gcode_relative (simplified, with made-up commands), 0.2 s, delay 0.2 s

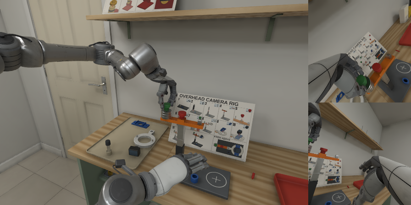R 710 78 223, 46 59 -66, 75 14 64, 104, tips 9 -10 133, 25 112 135, 6 113 135, -11 113 131. L 656 336 335, 0 -1 -100, -66 -75 0, 30, tips 14 -25 134, 26 -70 136, 7 -72 135, -11 -43 71. Base. Camera 640 -343 624, -5 92 -38, 100 5 -1

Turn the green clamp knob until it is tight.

T1 G91 G1 X0.2 Y-0.4 Z-0.1
T2 G91 G1 X0.7 Y-0.3 Z-0.2 A-0.2 B-0.1 C-10.7 S12.3
T2 M100 (thumb) 0.9 -8.6 -1.0
T2 M100 (index) -1.0 1.2 -1.0
T2 M100 (middle) 0.0 3.6 -0.9
T2 M100 (ring) 0.0 -0.5 -2.1
